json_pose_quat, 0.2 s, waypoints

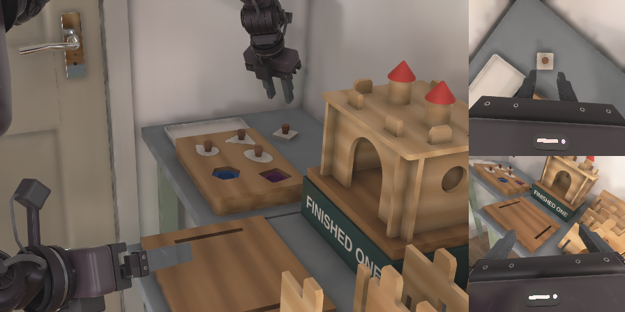R 391 -86 188, 44 85 -30, 85 -29 43, 110. L 427 676 117, 16 38 -91, 92 -39 0, 36. Base. Camera 631 -692 629, -20 88 -43, 97 22 1
{"right": {"position": [0.391, -0.086, 0.188], "rotation": [0.183, -0.574, -0.565, -0.563], "gripper": 0.110}, "left": {"position": [0.427, 0.676, 0.117], "rotation": [0.118, -0.814, -0.541, -0.175], "gripper": 0.036}, "base": [0.000, 0.000, 0.000]}

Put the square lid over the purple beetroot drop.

{"right": {"rotation": [0.183, -0.574, -0.565, -0.564]}, "left": {"position": [0.430, 0.699, 0.084], "rotation": [0.105, -0.849, -0.483, -0.186]}}
